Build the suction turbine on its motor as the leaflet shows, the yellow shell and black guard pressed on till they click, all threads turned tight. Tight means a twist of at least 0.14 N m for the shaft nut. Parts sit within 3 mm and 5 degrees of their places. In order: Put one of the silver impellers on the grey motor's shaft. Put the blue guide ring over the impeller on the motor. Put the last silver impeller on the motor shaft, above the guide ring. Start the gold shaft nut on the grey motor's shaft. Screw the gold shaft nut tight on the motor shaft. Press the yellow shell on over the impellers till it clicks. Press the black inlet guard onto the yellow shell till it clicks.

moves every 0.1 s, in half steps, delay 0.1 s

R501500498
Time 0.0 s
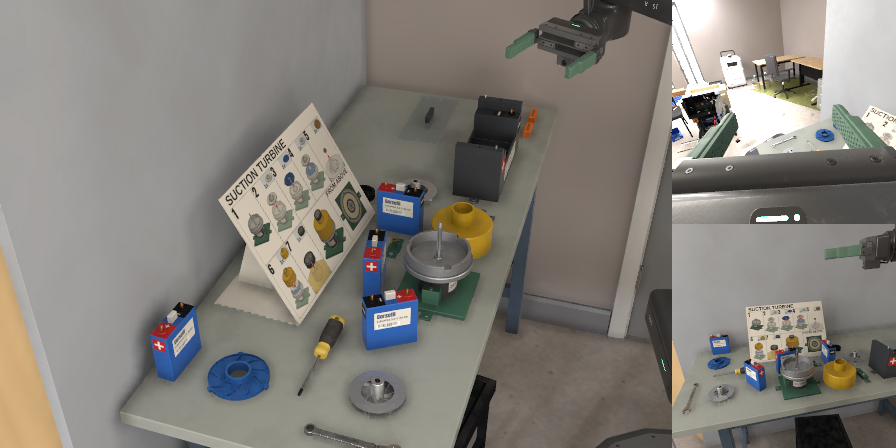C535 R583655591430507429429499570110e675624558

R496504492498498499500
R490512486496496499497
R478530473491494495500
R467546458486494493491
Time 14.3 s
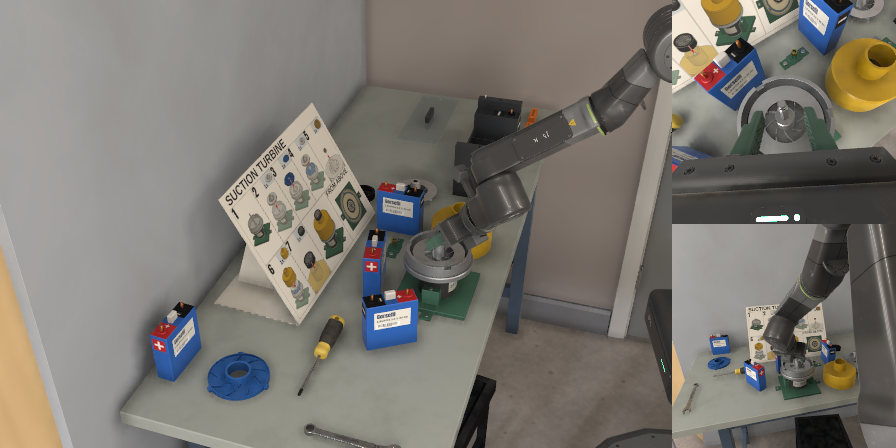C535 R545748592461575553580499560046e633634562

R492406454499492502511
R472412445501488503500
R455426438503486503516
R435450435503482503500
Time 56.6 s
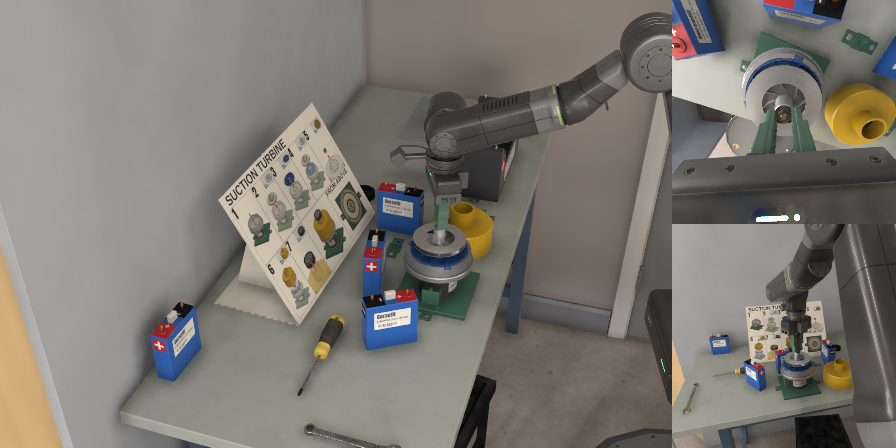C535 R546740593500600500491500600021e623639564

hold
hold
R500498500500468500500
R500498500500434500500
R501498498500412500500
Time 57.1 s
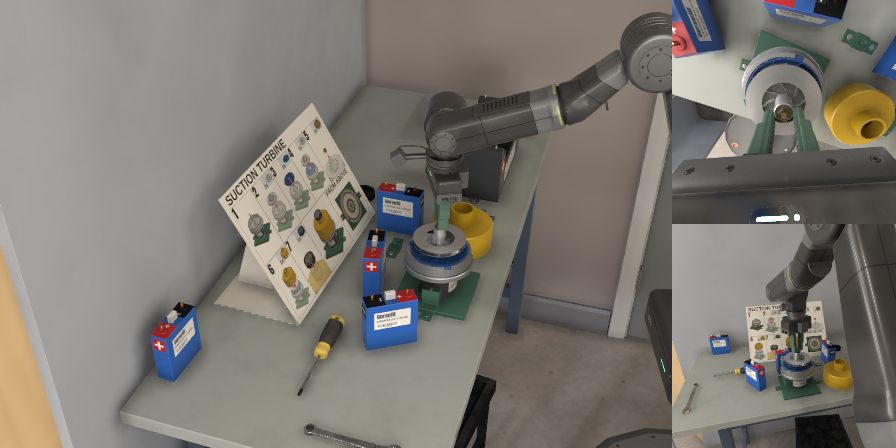C535 R546740593500600500483500598021e623639564

R503498499500402500500
R503496499500398500500
R502496501500396500500
R500498500500396500500
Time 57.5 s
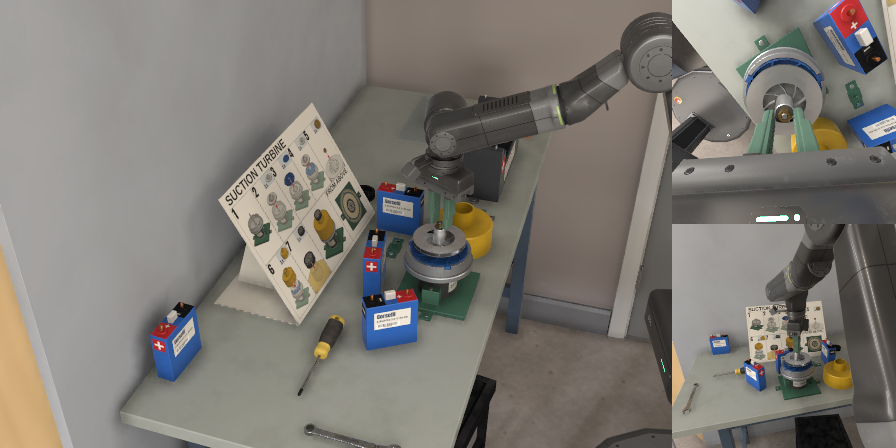C535 R546740593500600500423500564021e623639564

R503500499500396500500
R503500499500396500500
R503498499500396500500
R500498500500398500500
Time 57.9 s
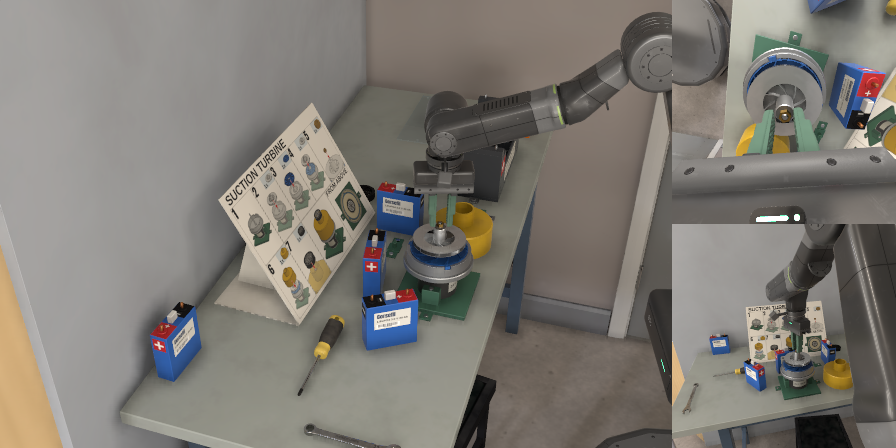C535 R546740593500600500400500491021e623639564

R502498501500398500500
R503498499501396498500
R503498499501396498500
R501500498500396500500
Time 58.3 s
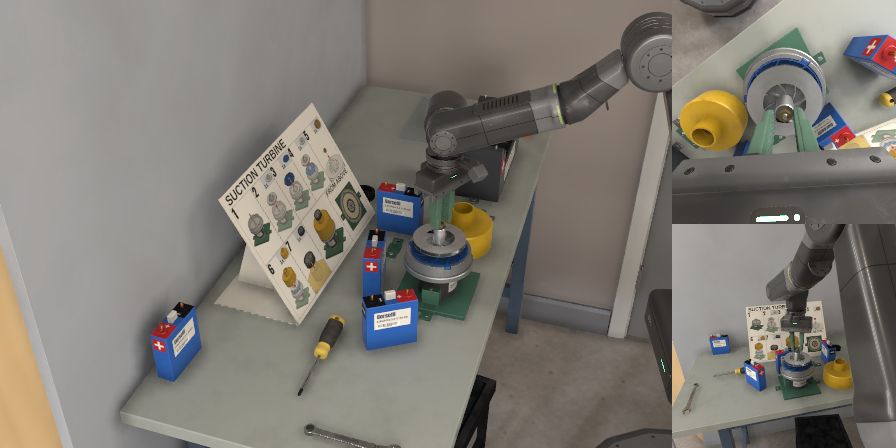C535 R546740593500600500435500424021e623639564

R502500501500396500500
R502498501500398500500
R503498499500398500500
R503498499500396500500
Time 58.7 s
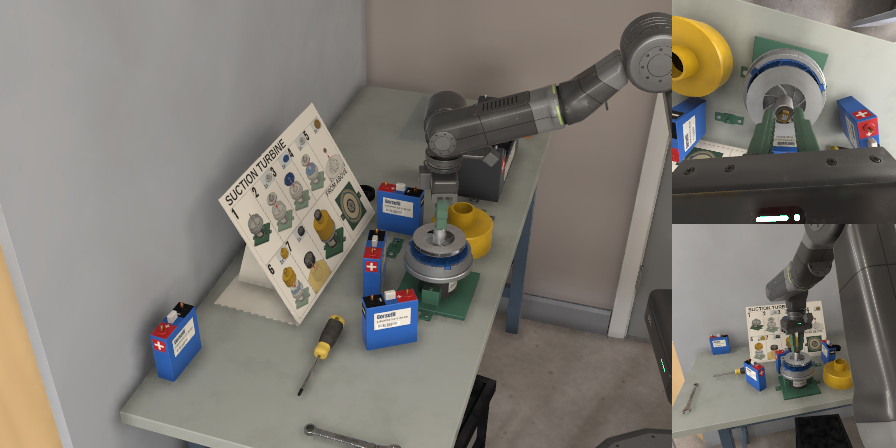C535 R545740593500600500506500400021e623639564

R503498499500396500500
R502498501500396500500
R502498501500396500500
R501498498500398500500
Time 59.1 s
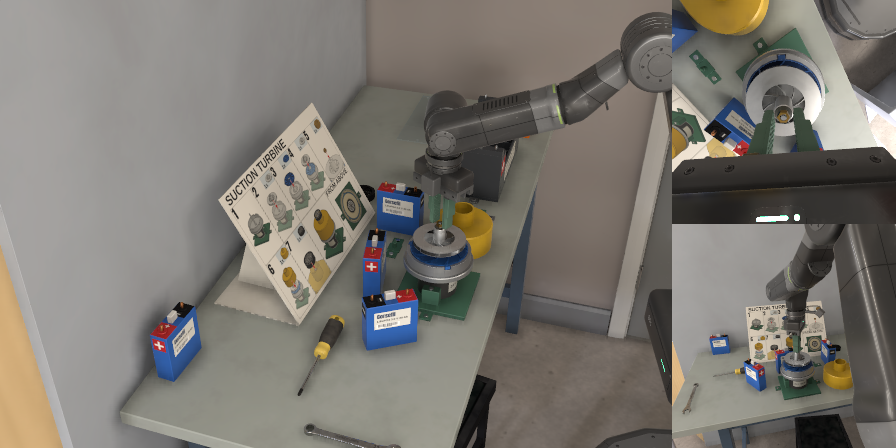C535 R546740593500600500574500433021e623639564

R501500498500398500500
R503500499500396500500
R503500499500398500500
R503500499500408500500
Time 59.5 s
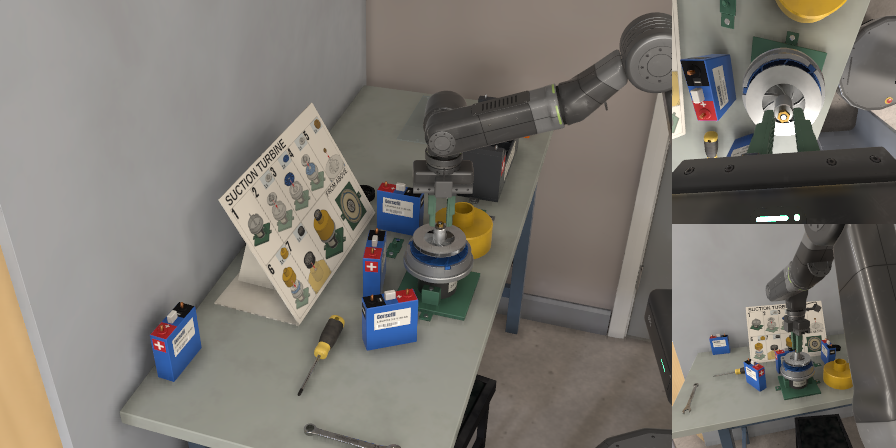C535 R545740593500600500600500504021e623639564

R502500501500422500500
R502500501500452500500
hold
hold
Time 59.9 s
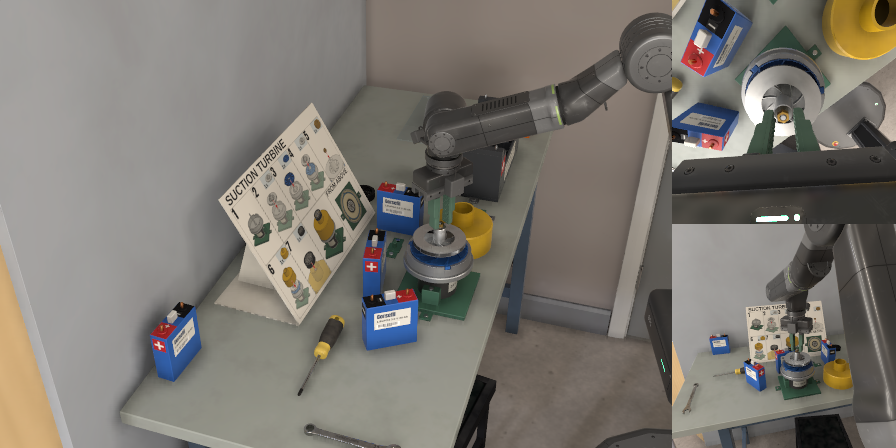C535 R545740593501600500584500555021e623639564

R503498499499500502489
hold
hold
hold
